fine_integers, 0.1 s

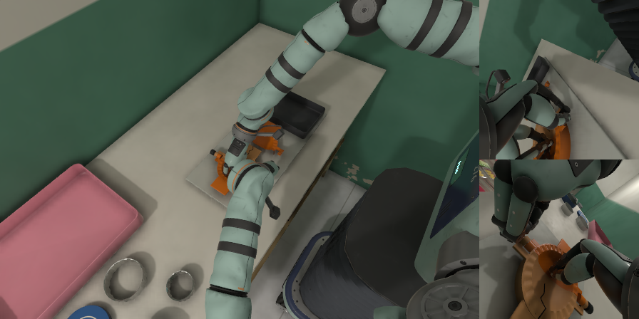R 502 68 28, 6 2 -100, 0 100 2, 0, tips 11 35 104, 18 38 104, 3 41 104. L 416 57 43, 22 0 -97, 0 100 0, 3, tips 13 -28 104, 14 -51 105, 5 -37 62. Base. Camera 251 357 678, 34 -42 -84, -81 -59 -3
50186,6803,2846,23,30820,252,0,1064,3471,10374,1797,3764,10384,332,4108,10417,41648,5728,4272,-14,29155,20,329,1309,-2778,10406,1369,-5071,10503,521,-3663,6157,0,0,0

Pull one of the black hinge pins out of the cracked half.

50184,6769,1499,-18,30855,258,8,1404,4656,9973,1730,3479,10191,348,3964,10354,41791,5769,4170,-14,29179,11,0,1610,-5349,9222,1845,-2431,9211,522,-3663,5807,10,11,1
